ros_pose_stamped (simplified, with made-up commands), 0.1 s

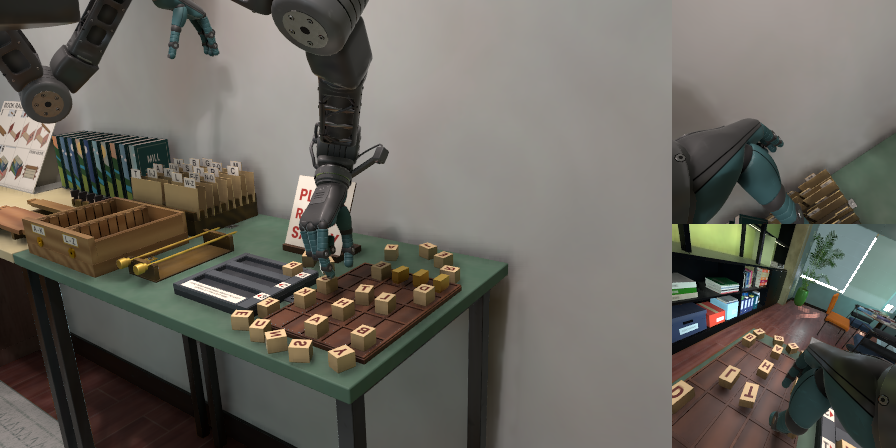R 294 -408 864, 1 -23 -97, -100 -8 1, 23, tips 15 20 124, 15 74 125, 6 43 74, -10 40 66. L 458 116 1211, 0 0 -100, -100 0 0, 96, tips 15 12 123, 21 -106 124, 4 -106 125, -13 -107 122. Camera -414 -1000 1235, 73 61 -31, 63 -78 -6
right_pose: {position: {x: 0.2935, y: -0.4076, z: 0.8637}, orientation: {x: 0.731, y: -0.672, z: 0.083, w: 0.084}}
right_gripper: {position: 0.0232}
right_thumb: {thumb_x: 0.0147, thumb_y: 0.0203, thumb_z: 0.1242}
right_index: {index_x: 0.0147, index_y: 0.0740, index_z: 0.1253}
right_middle: {middle_x: 0.0064, middle_y: 0.0430, middle_z: 0.0738}
right_ring: {ring_x: -0.0101, ring_y: 0.0402, ring_z: 0.0658}
left_pose: {position: {x: 0.4576, y: 0.1164, z: 1.2111}, orientation: {x: 0.707, y: -0.707, z: 0.000, w: 0.000}}
left_gripper: {position: 0.0960}
left_thumb: {thumb_x: 0.0150, thumb_y: 0.0120, thumb_z: 0.1231}
left_index: {index_x: 0.0211, index_y: -0.1056, index_z: 0.1242}
left_middle: {middle_x: 0.0040, middle_y: -0.1062, middle_z: 0.1253}
left_ring: {ring_x: -0.0126, ring_y: -0.1069, ring_z: 0.1215}

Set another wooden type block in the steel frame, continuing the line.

right_pose: {position: {x: 0.2886, y: -0.4626, z: 0.8633}, orientation: {x: 0.744, y: -0.666, z: 0.037, w: 0.037}}
right_gripper: {position: 0.0234}
right_thumb: {thumb_x: 0.0148, thumb_y: 0.0201, thumb_z: 0.1242}
right_index: {index_x: 0.0146, index_y: 0.0738, index_z: 0.1253}
right_middle: {middle_x: 0.0064, middle_y: 0.0432, middle_z: 0.0734}
right_ring: {ring_x: -0.0101, ring_y: 0.0399, ring_z: 0.0650}
left_pose: {position: {x: 0.4578, y: 0.1166, z: 1.2113}, orientation: {x: 0.707, y: -0.707, z: 0.000, w: 0.000}}
